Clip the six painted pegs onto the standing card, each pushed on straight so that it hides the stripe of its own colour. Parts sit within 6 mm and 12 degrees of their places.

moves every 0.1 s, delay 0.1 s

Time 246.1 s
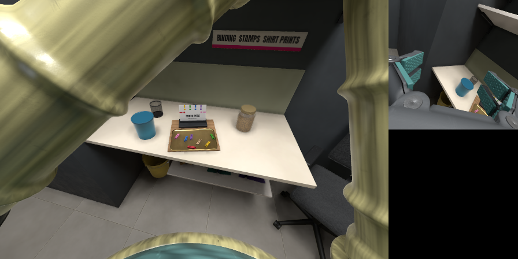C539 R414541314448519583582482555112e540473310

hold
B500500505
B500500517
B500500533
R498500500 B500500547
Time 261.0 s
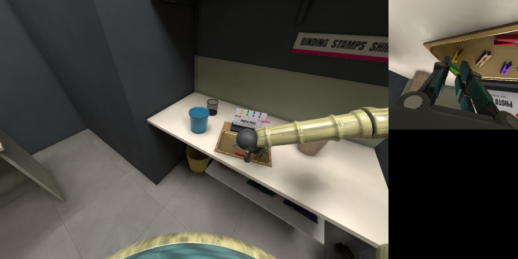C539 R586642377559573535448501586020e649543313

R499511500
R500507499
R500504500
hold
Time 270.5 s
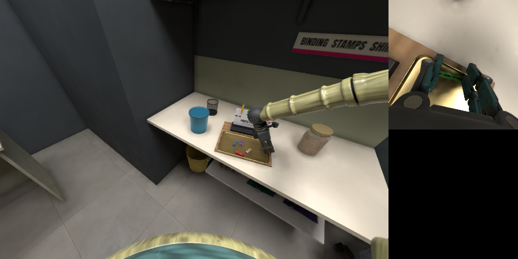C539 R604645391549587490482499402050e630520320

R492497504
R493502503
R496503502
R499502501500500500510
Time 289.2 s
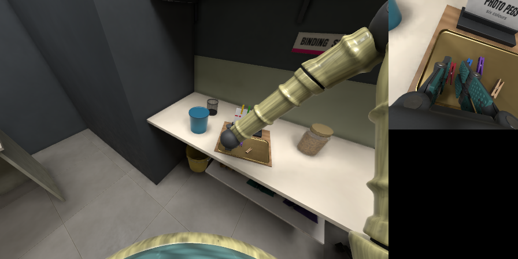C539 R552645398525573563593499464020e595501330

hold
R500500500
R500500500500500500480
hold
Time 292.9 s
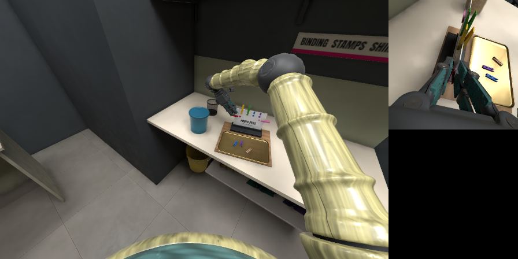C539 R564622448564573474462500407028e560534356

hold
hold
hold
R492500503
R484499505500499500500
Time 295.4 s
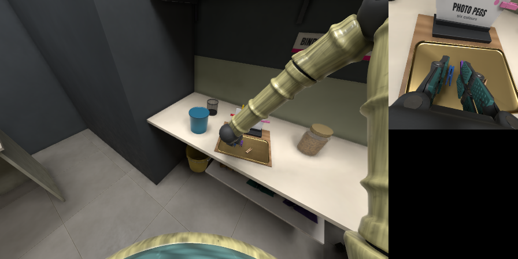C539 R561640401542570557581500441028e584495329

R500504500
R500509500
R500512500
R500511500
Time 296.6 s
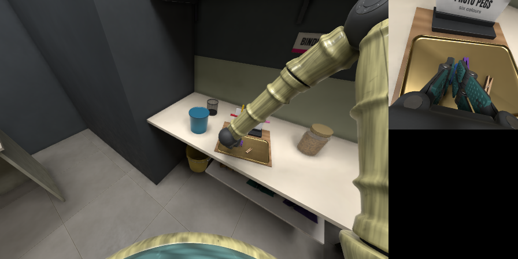C539 R561645401542570557581500441007e584499333

hold
hold
R500492500
R501483500500501502500
R505474502501503509500
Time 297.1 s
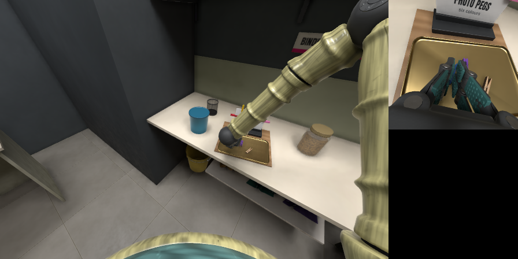C539 R561642401542571557580501441007e586497330

R510467506502505517500e546484466
R516464509502508524500e562489458
R518465512502510529500e570497455
R519466514501511531500
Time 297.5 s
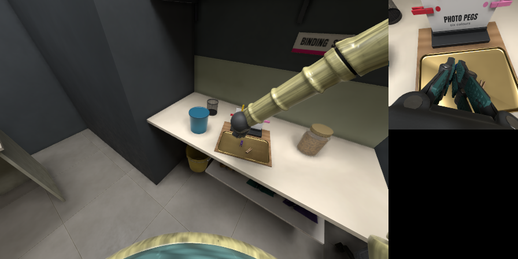C539 R567627405523580556568528432007e610492313

R520468516499512532500
R521471516496513532500
R522472518495513532500
R522475519493513530500e558543476
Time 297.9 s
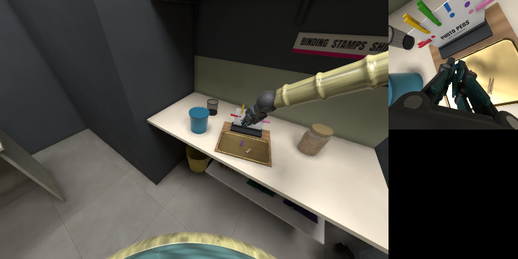C539 R576614412494586551534550420007e634499296

R523479520491514530500
R524483520488514529500
R524484521486514529500
R524487523484513529500
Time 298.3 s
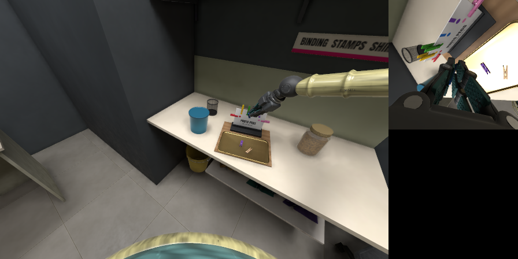C539 R586605420465584541493542409007e654522291

R524491524483513528500
R523496523482511525500
R520500522483509521500e501533520
R514504517487507514500e501531517
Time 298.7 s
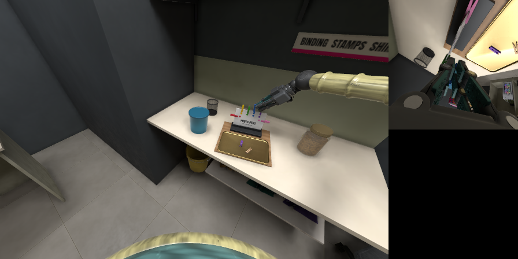C539 R597603430440575529467510406007e658538297

R508506510491505509500e501525512
R503505504e501515506
R500502501499500501500e501508502
Re500502501
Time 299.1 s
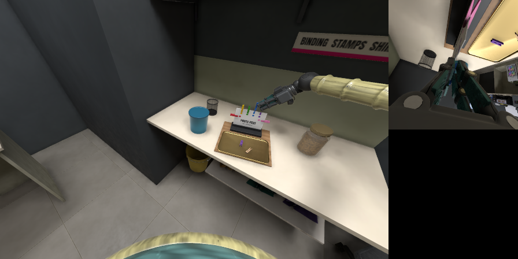C539 R600604433435572526462500407007e658546300

hold
hold
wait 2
R498499500
hold
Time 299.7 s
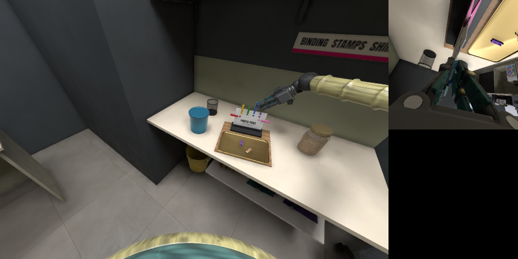C539 R600604433435572526463500407007e658545301

hold
hold
R500506499
R500512499
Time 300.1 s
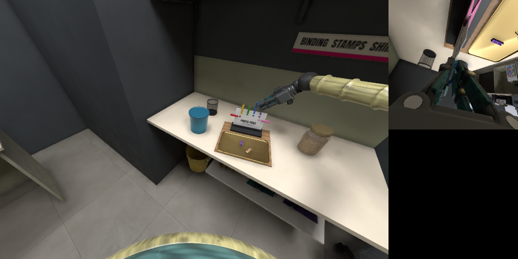C539 R600605433435572526463500407007e658546301

R499515500
R499515500
R499511500
R500505500500501500521e503508499
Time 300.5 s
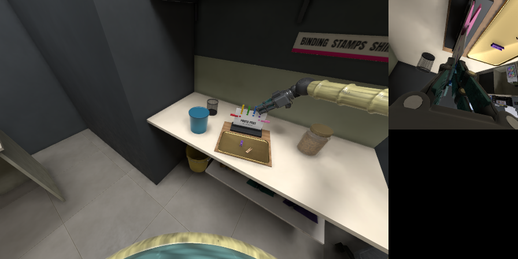C539 R599612433435572526463499407007e658548301

hold
R499501499500500500500
hold
R499499500
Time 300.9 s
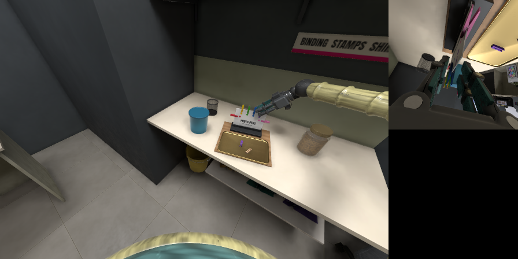C539 R599612433435572526462499407028e659550301

hold
hold
hold
R499491500
R499482499501500499500
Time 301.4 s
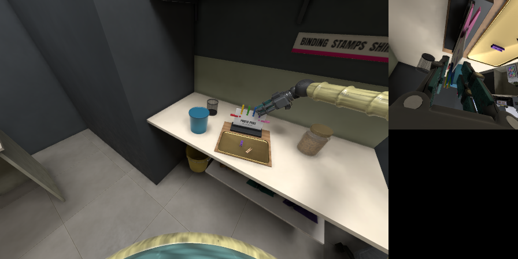C539 R600612433435572526462499407028e659550301

R498479494504498496500
R496481488509496491500
R492488482515492485500
R489495477520489479500
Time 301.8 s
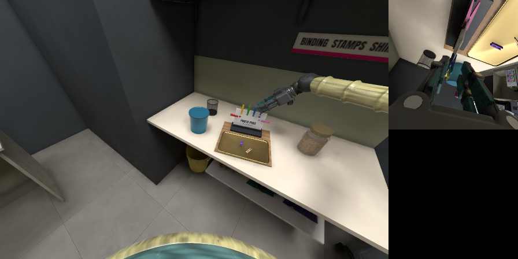C539 R599604430441575530467512406028e661544294

R486504475522486475500
R483510475521485472500
R481516476519484470500
R481520478517483469500
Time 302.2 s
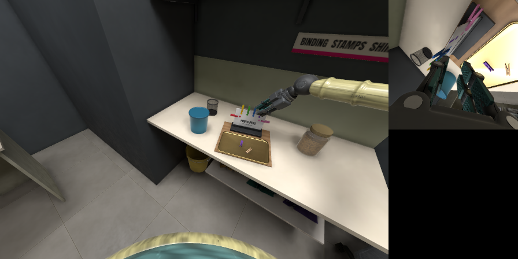C539 R592607419465582545499548412028e663535286

R480524479514483468500e486474505
R480526480512484468500e482475512
R480528482510484467500e476475521
R479529483507484466500e471478530
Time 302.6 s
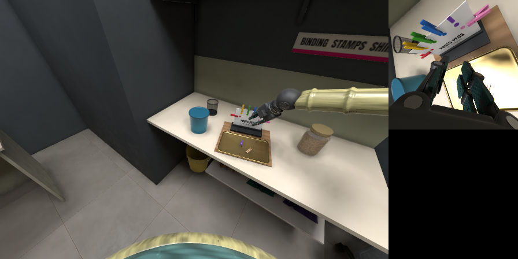C539 R584618410492582556546553429028e655523290

R478530484505484465500
R479531486503485465500
R481530488501487468500
R483527490499489472500
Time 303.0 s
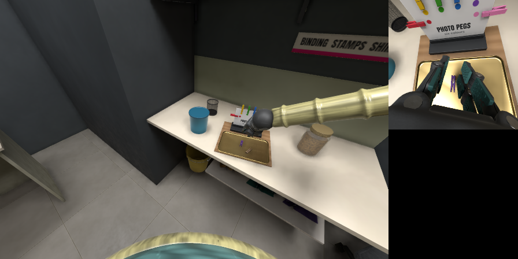C539 R575631403519576562582522447028e638516309

R488521493499493481500
R493515496499497489500
R498508498499499495500
hold
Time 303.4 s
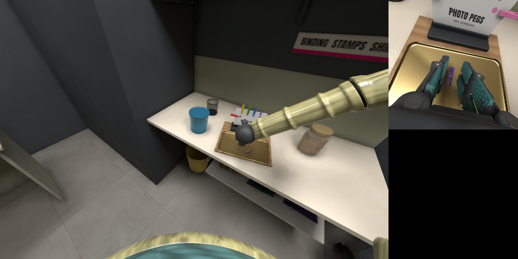C539 R570639401532570564590500455028e626515320

R500500500500500500500
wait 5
R500499500
hold
hold
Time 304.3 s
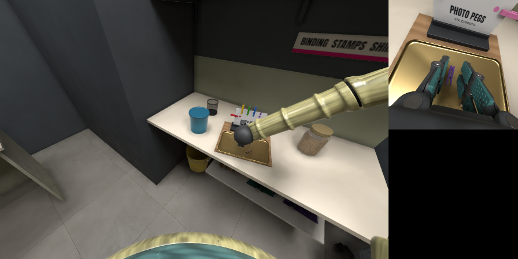C539 R571640401532570564590499455028e626515320

hold
R500505500
R500510500
R500512500
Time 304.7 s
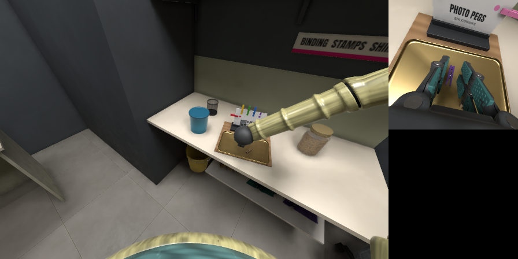C539 R571642401532570563589499455028e626517321

R500510500
R500507499
R500504499
hold
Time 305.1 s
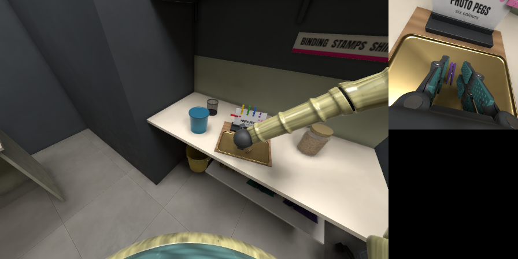C539 R571645401532570563590499455028e626519323

R499500500
R499500500500500500472
hold
hold
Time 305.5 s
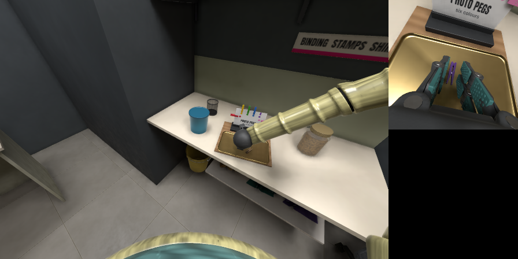C539 R571645401532570563589499455010e626519323

hold
hold
hold
R500490500500500501500
R501480501501501504500
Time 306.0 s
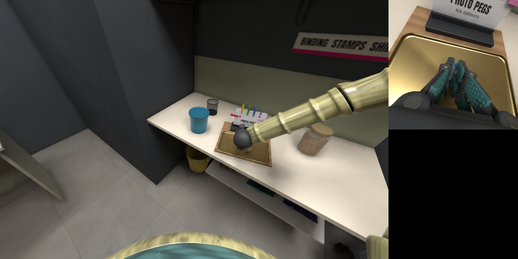C539 R571645401532570563590499455007e627518322

R507471504501505513500
R514466508501509523500e543498456
R520464512499512531500
R522464514498514535500
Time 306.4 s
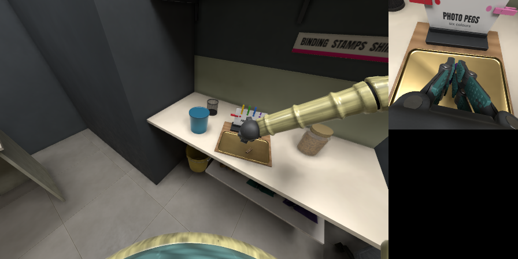C539 R575632403520576562582522447007e642517304

R522466516496515537500
R522469517494516537500e538524461
R523472518491517535500e535537471
R524474519488517533500e529540480
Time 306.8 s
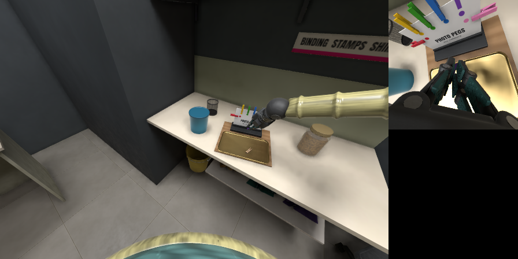C539 R585618410490583555545553428007e659528287

R525478519486517532500e519533489
R524479519484517531500e512527496
R523482520482517530500
R524484522479516530500
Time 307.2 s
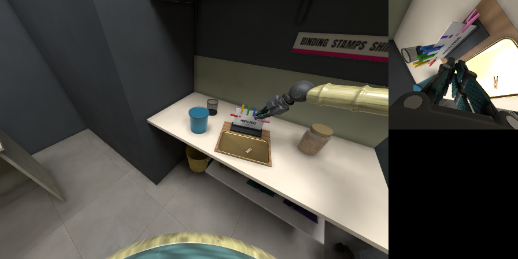C539 R596608418463582543498546411007e665541285

R524488523478515527500
R522493522478513523500
R515498517483510517500
R509501511489506511500
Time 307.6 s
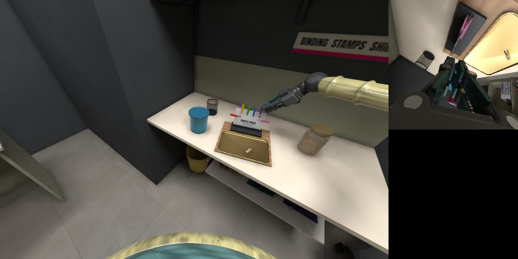C539 R606604427440574529467509406007e662547294

R504501505494503505500
hold
R499500500
hold
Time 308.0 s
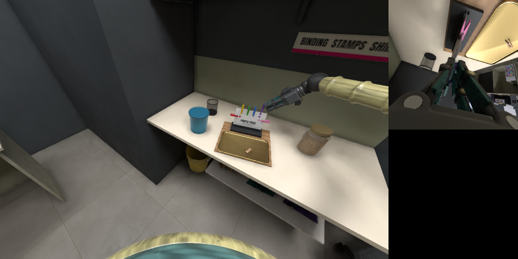C539 R608604430435572526462499407007e661548296

hold
hold
R499506499
R498512499
R499515500
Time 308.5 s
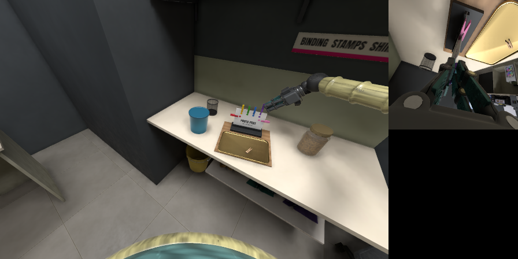C539 R608606430436572526463499407007e662549296

R499514500
R499510500
R499505500500500500521
hold
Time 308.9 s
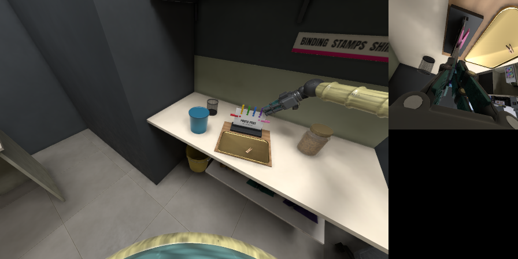C539 R608612430435572525463499407009e662550297

hold
hold
R499500499
hold
hold
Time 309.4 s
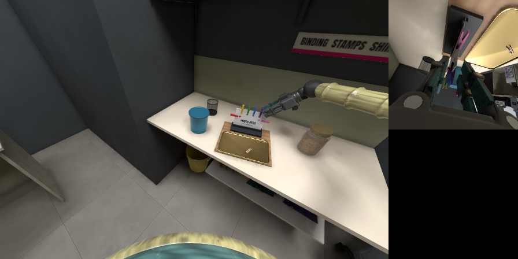C539 R608612430435572525463499407028e662551297

hold
R499489500
R501477500
R506464497
R512456494500500500532
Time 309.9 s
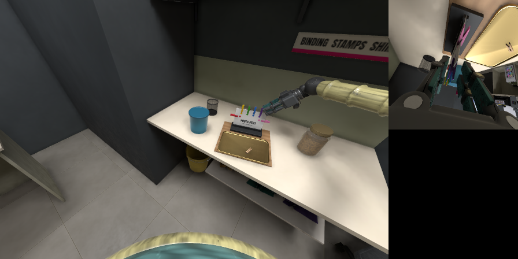C539 R609605430435572525463499407028e662547295

R517451493
R518453493
R513464494500500500500
R508477497
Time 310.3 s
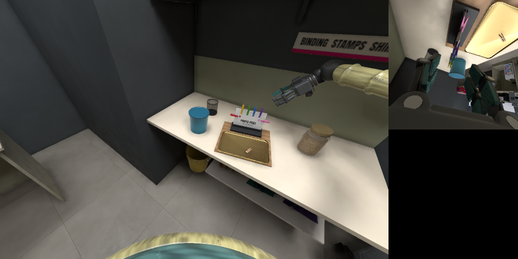C539 R616585427435572526462499407060e663542291

R504489499
hold
hold
hold
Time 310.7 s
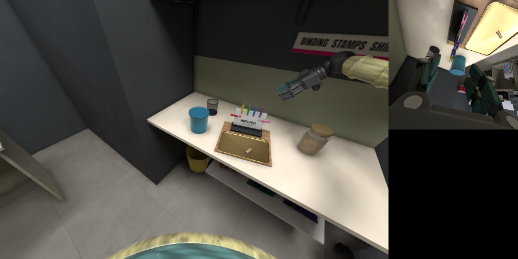C539 R618581426435572526462499407060e662541291

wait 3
R498500499
hold
R499499500
hold
